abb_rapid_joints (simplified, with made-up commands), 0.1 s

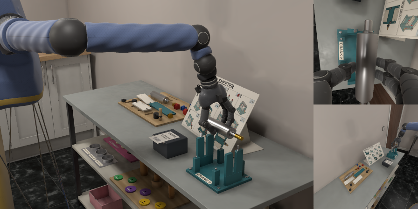R joints 114 71 -120 81 -68 9 86, 795 -735 213, 26 7 -96, 93 25 27, 37, tips 0 -30 176, 15 29 178, -15 29 178. Torso joints 748. Base. Camera 194 -2004 812, 26 90 -34, 96 -28 -3
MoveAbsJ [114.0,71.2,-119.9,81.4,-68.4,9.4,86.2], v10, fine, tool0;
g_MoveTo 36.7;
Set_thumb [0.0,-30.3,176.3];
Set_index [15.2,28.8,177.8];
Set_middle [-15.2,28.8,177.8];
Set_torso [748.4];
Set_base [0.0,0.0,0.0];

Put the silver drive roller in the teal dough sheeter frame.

MoveAbsJ [113.1,71.4,-119.8,80.5,-67.3,9.6,85.2], v150, fine, tool0;
g_MoveTo 21.8;
Set_thumb [0.0,-4.1,166.4];
Set_index [15.2,7.4,170.9];
Set_middle [-15.2,8.3,171.1];
